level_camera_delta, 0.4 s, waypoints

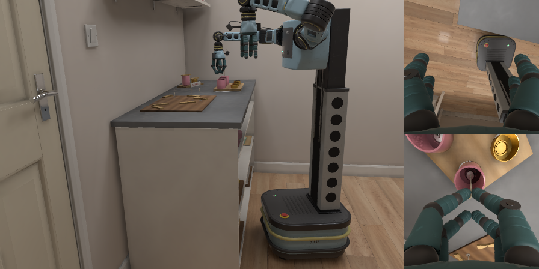R 103 219 2282, 0 100 0, 65 0 -76, 0, tips 18 -8 132, 19 7 132, -19 7 131, -19 -8 131. L 190 76 1466, 0 100 0, -2 0 100, 112, tips 19 66 131, 19 -66 131, -19 -66 131, -19 66 131. Base. Camera 1171, -1 27 96, 100 4 0

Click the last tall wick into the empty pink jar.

R500511501500500500500t500502499i500496499m500499500r500500499 L500500500 B500500500
